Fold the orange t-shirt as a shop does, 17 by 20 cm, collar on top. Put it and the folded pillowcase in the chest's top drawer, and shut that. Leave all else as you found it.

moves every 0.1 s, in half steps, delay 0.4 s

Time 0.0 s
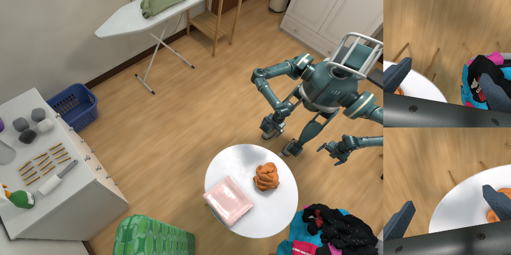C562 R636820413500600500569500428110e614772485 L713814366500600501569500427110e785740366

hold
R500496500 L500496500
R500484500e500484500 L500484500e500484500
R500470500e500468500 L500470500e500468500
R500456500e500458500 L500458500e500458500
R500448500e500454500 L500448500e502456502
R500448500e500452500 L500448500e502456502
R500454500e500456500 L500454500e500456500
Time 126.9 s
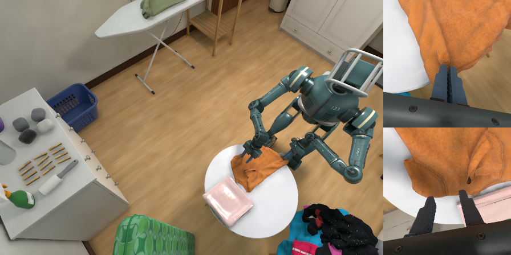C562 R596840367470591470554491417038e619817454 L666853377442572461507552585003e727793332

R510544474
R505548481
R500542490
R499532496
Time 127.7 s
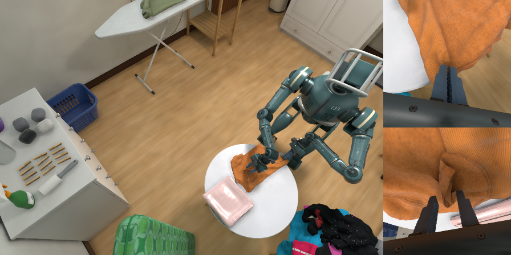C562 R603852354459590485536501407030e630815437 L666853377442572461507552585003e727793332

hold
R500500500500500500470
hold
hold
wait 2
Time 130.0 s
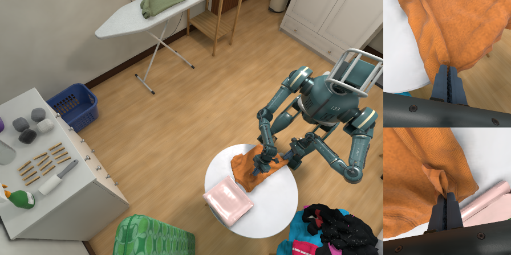C562 R610844345480590462533470410003e631816438 L666853377442572461507552585003e727793332

R484524515481500481500
R486524512481500481500
R489520510484500486500
R493514507488500490500
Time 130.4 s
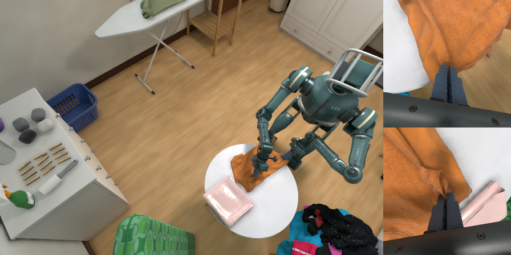C562 R610846345491586450528454416003e630821443 L666853377442572462507552585003e727793332

R497506505
R498504502
hold
hold
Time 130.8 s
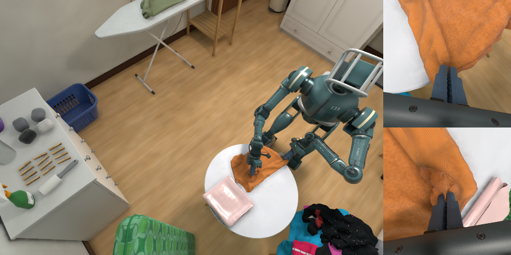C562 R607851347501579439521440423003e630827450 L666853377442572462507552585003e727793332

hold
hold
hold
hold
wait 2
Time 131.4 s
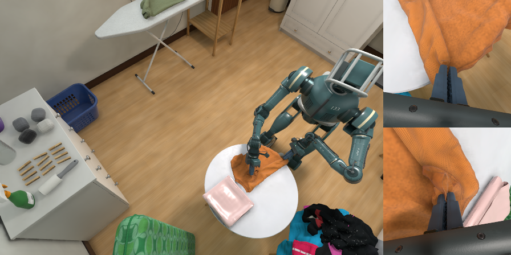C562 R607852348503578437520438424003e631828451 L666853377442572461507552585003e727793332

hold
R502492498501498506500
R506484497502498514500
R507472495506496523500
R509466492507494531500
R509462490509494533500
R511462490509494533500
R512464488507492531500
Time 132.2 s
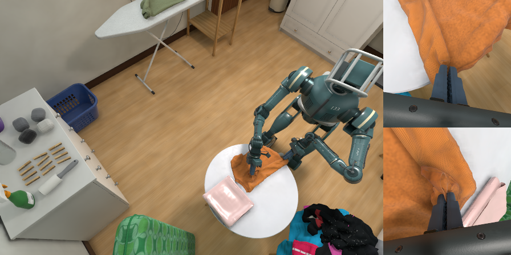C562 R608849348499579438525441423003e630828451 L666853377442572461507552585003e727793332

R516470485507490529500e495480483
R521478478505488528500e499480480
R526484471504488526500e504484477
R527486469504488524500e508486476
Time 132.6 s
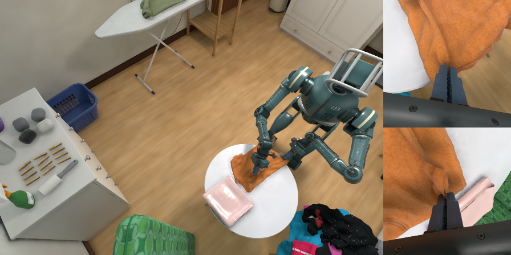C562 R610841346482580443541454422003e629824447 L666853377442572461507552585003e727793332

R528488471504488524500
R528486471502488524500
R527488469502488524500
R527496469503488518500
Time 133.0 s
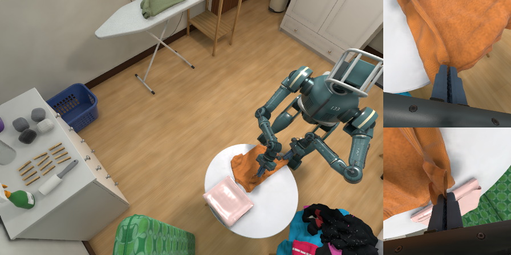C562 R614837341471578444556466424003e629821443 L666853377442572461507552585003e727793332

R529508469502488512500
R530516471504490510500
R530516471504490510500
R528514471502488510500
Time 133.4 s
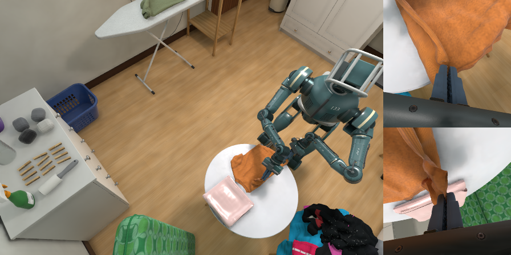C562 R620835334463573443567478429003e632818438 L666853377442572461507552585003e727793332

R526514471501488508500
R522512476503492506500
R517508483503494506500
R509504490
